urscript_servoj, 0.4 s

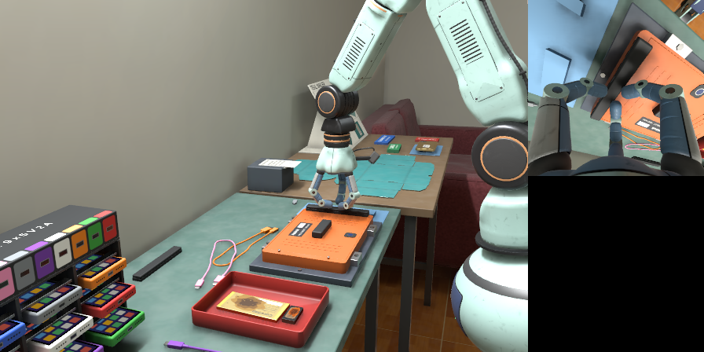R joints 20 10 128 6 33 -114, 317 -122 52, -1 0 -100, 2 100 0, 21, tips 0 -22 132, 14 9 133, -15 8 133. Torso joints 192. Base. Camera 43 994 445, 37 -89 -26, -93 -37 -3
servoj([0.3454, 0.1685, 2.2386, 0.1098, 0.5706, -1.9870])
rq_move(217)
set_thumb([0.000, -0.022, 0.132])
set_index([0.014, 0.009, 0.133])
set_middle([-0.015, 0.008, 0.133])
set_torso([0.192])
set_base([0.000, 0.000, 0.0000])

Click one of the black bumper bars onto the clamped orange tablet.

servoj([0.3564, 0.1667, 2.2432, 0.1172, 0.5600, -2.0130])
rq_move(245)
set_thumb([0.000, -0.014, 0.133])
set_index([0.007, 0.004, 0.133])
set_middle([-0.008, 0.004, 0.133])
